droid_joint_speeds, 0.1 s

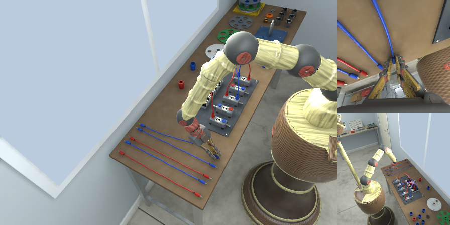R joints -16 52 8 96 17 55 -143, 466 199 875, -53 10 -85, -50 -84 21, 12. Torso joints 325. Base. Camera 379 822 2012, 27 -57 -78, -95 -30 -11

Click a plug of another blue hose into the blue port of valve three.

[0.01, -0.16, -0.01, 0.10, -0.02, 0.06, 0.02, 1.00, 0.001, 0.000, 0.000, 0.00]
